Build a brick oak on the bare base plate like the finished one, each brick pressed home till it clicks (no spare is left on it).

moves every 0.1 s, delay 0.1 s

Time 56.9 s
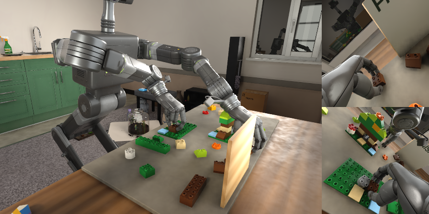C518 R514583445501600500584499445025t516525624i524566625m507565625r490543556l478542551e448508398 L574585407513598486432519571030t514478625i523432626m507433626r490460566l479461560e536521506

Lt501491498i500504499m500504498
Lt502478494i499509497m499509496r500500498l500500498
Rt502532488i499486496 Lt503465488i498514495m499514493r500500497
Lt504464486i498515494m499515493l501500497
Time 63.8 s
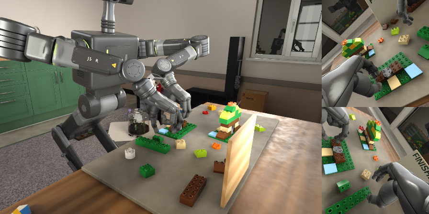C518 R503570410500600500600500506041t515519624i524574625m507574625r490541566l479540559e407500387 L520577460501600499420502560011t515466623i523440624m506440624r490460566l479461559e550507532

L499502501t500494498i500503499m500502499r500500499l500499499
L500503501t499508503i501495502m501495502r500500501l500500501
L500503501
L500504501
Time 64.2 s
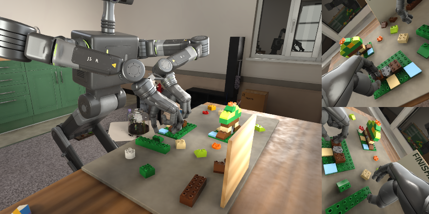C518 R503570410500600500600500506041t515519624i524574625m507574625r490541566l479540559e407500387 L519578460500600500420500560012t515467624i524439625m506441624r490460566l479461559e550508532

L500505502m500496502
L499507502
L499509502m500494503
L500511502
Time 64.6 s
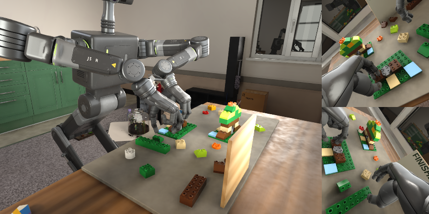C518 R503570410500600500600500506041t515519624i524574625m507574625r490541566l479540559e407500387 L520579460501600499420501560013t515469625i524439625m506442623r490460566l479461559e550509532

L500511503m500492504
L499511503m500491505e499503498
Li500497501m501490506
Li500496501m501489507
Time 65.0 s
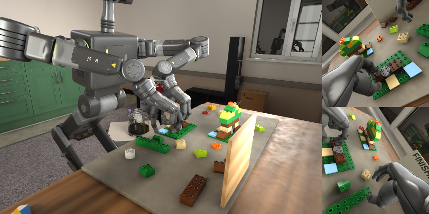C518 R503570410500600500600500506041t515519624i524574625m507574625r490541566l479540559e407499387 L520580460501600499420502560013t515469625i523440625m506442622r490460566l479461559e550508532

Lm501488507
Li501495501m501487508
L499508504i501495501m501486508
L498504504i501494501m501485508
L497501504m501484508
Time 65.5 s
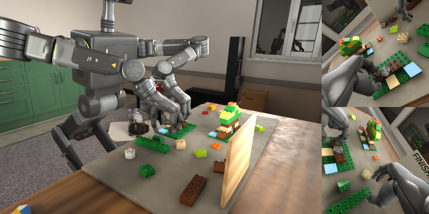C518 R503570410500600500600500506041t515519624i524574625m507574625r490541566l479540559e407500387 L519579460501600499420502560014t515469625i524438625m506441623r490460566l479461559e550508532

L497498504m501484507
L497495503501500501500i500502500
L499493502i500503500m501486505
L501489499m500499500
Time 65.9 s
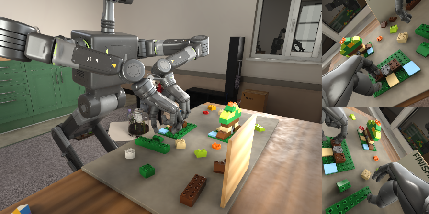C518 R503570410500600500600500506041t515519624i524574625m507574625r490541566l479540559e407499387 L518578461500600500420500560022t515469625i524435626m507428630r490460566l479461559e550507532

L504486497m500508497
L511484488500498500500t500504500i500497500m499507495
L522482476500496500500t500510500i500491500m500498496e498489495
L531480464500493500500t500512500i500489500m500492498e495489487
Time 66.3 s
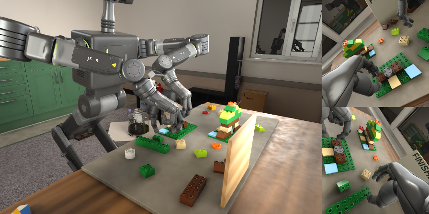C518 R503570410500600500600500506041t515519624i524574625m507574625r490541566l479540559e407499387 L521572457500600501419500559022t515471625i524435626m506433627r490460566l479461559e549503531

L537478457499491500500m500493499e491491479
R503500502 L539477452499489500500e488493472
R508502505 L539475450499488500500
R517503509 L538476450500488499500
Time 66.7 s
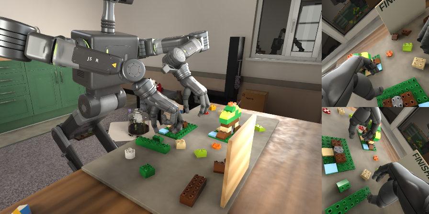C518 R504570410500600500600500506041t515519624i524574625m507574625r490541566l479540559e408500387 L536564439500600500412499547041t515481625i524426626m506425625r490460566l479461559e545500521

R528503513e533497504 L537479452500489499500
R530504515e537497506 L533485457499491499500
R524508512 L527494467
R514509508 L518501478499498499500
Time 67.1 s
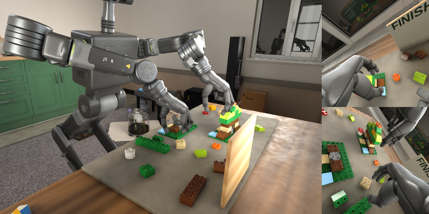C518 R514573414500600500600500506041t515519624i524574625m507574625r490541566l479540559e421499389 L551557420500600501406499535041t515481625i524426626m506425625r490460566l479461559e536501506

R506508504 L509505489
R502504502 L503505496
R500503501 L501504500
hold
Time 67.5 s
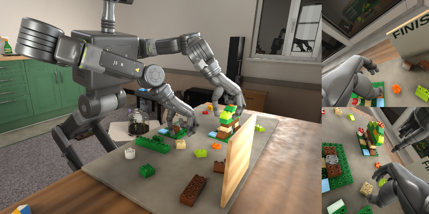C518 R517576415500600500600500506041t515519624i524574625m507574625r490541566l479540559e423501389 L554559415500600500406500534041t515481625i524426626m506425625r490460566l479461559e533503503

hold
hold
R499503501
R499509502
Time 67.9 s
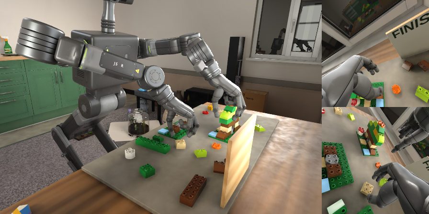C518 R517577415500600500600500506041t515519624i524574625m507574625r490541566l479540559e423501389 L554559415500600500406500534041t515481625i524426626m506425625r490460566l479461559e533504503

R500515502
R500517502
R500514501
R500508501
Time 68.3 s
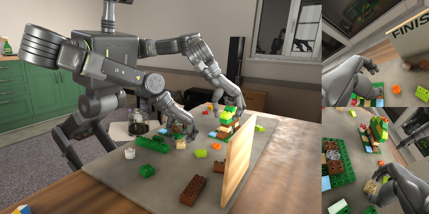C518 R517583416500600500600500506041t515519624i524574625m507574625r490541566l479540559e424505389 L554559415500600500406500534041t515481625i524426626m506425625r490460566l479461559e533504503

R500503501
hold
hold
Rt500503500i500498500m500497500
Rt500505500i500496500m500495500
